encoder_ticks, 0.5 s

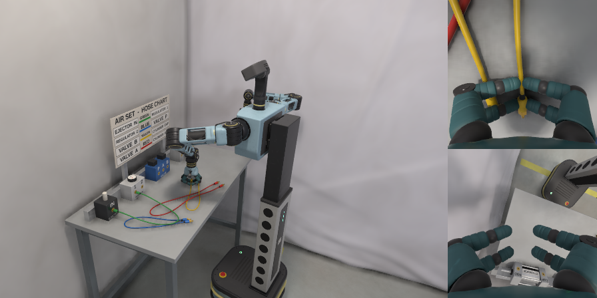R joints 91 105 -87 129 -88 93 85, 318 -411 240, 0 0 -100, -50 87 0, 26, tips 19 -21 109, 19 22 109, -19 21 109, -19 -21 109. L joints 83 30 -125 101 -106 54 109, 394 122 -10, 1 0 -100, 86 51 1, 1, tips 19 7 107, 19 -10 106, -19 -11 106, -19 12 106. Torso joints 804. Base. Camera -570 1391 971, 46 -78 -42, -85 -52 4
3084,3238,1056,3514,1049,3108,3010,26,19,-21,109,19,22,109,-19,21,109,-19,-21,109,2993,2389,623,3195,839,2658,3284,1,19,7,107,19,-10,106,-19,-11,106,-19,12,106,804,0,0,2048

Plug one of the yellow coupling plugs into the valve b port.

3085,3239,1056,3514,1050,3108,3009,26,19,-22,109,19,21,109,-19,21,109,-19,-21,109,3071,2430,673,3273,903,2738,3353,0,18,-6,96,19,10,88,-19,8,89,-19,-7,89,804,0,0,2048
